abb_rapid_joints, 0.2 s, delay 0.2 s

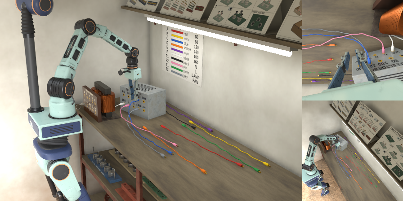R joints -38 35 -22 94 15 53 -5, 530 194 170, 3 0 -100, -26 96 -1, 24. Torso joints 423. Base. Camera -506 -2065 966, 43 85 -31, 89 -46 -1
MoveAbsJ [-37.5,34.9,-22.1,93.5,15.0,52.7,-4.9], vmax, fine, tool0;
g_MoveTo 24.4;
Set_torso [423.4];
Set_base [0.0,0.0,0.0];

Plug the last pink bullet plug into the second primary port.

Set_base [0.1,-51.6,0.1];
